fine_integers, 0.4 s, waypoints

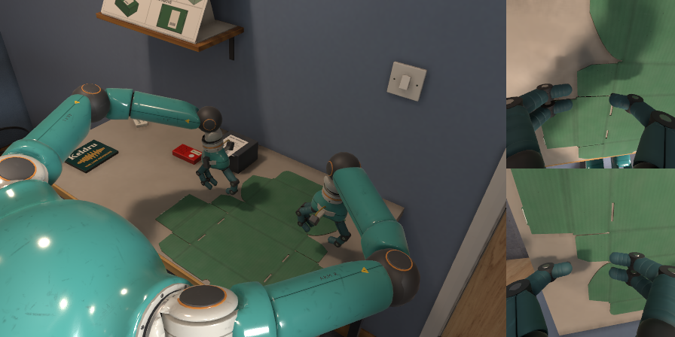R 580 -161 71, 0 13 -99, -1 99 13, 48, tips 0 -33 130, 12 32 131, -12 32 131. L 580 174 45, 0 -14 -99, 0 -99 14, 48, tips 0 33 129, 12 -32 130, -12 -32 130. Base. Camera -147 -479 871, 64 47 -61, 60 -80 2
57979,-16132,7064,-104,31328,2109,4820,0,-3321,12958,1151,3209,13063,-1152,3209,13062,58049,17364,4470,29996,-63,45,4793,0,3330,12949,1151,-3172,13045,-1151,-3172,13045,0,0,0

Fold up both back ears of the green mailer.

58190,-16443,3448,-142,31319,1516,4855,0,-3341,13010,1151,3238,13064,-1151,3238,13064,58054,17337,2964,29952,62,-30,4862,0,3340,12973,1151,-3243,13062,-1151,-3243,13062,34,-3,0
